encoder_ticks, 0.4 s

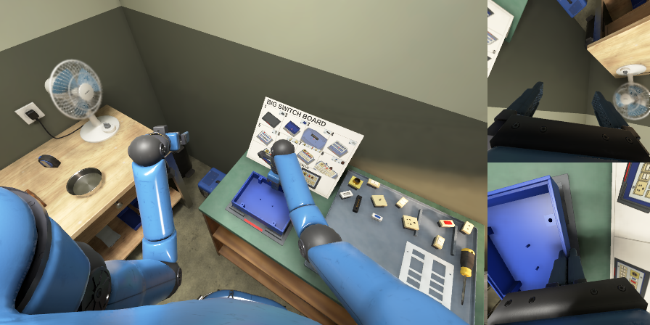R joints -22 33 60 -1 -93 133, 585 -18 69, -1 -2 -100, 93 -36 0, 7. L joints 17 6 133 0 -87 0, 542 359 319, 75 23 -62, -30 96 0, 94. Torso joints 737. Base. Camera 103 16 854, 58 13 -80, 21 -98 0
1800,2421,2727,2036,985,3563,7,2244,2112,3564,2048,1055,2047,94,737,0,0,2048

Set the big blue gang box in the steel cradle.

1795,2434,2689,2027,996,3568,0,2244,2111,3565,2048,1054,2047,94,737,0,0,2048
